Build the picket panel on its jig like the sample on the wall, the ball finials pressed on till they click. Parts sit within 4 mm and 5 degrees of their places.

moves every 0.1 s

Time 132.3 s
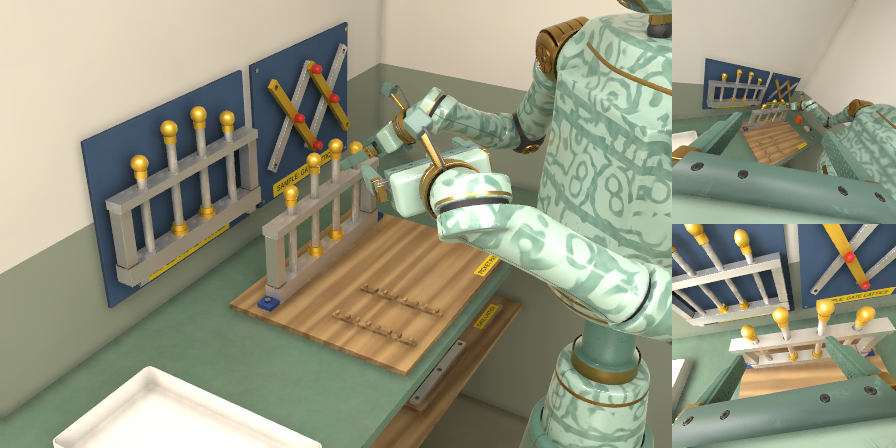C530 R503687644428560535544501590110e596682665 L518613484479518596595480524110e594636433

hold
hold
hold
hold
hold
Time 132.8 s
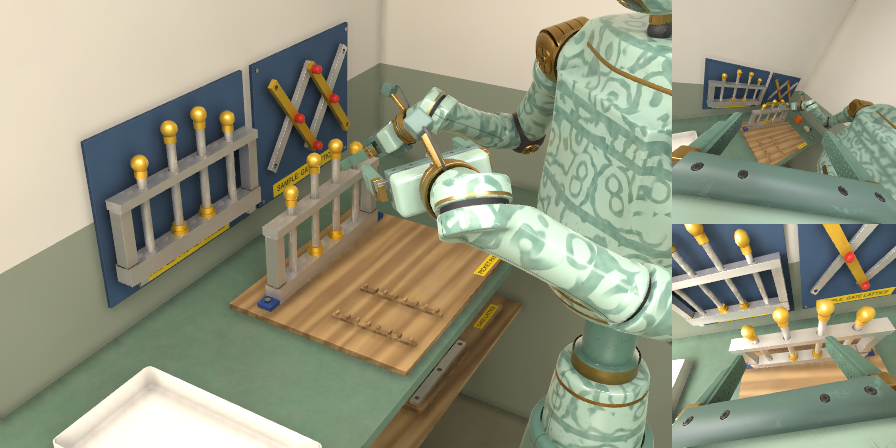C530 R503687644428560535544501590110e596682665 L518613484479518596595480524110e594636433

done
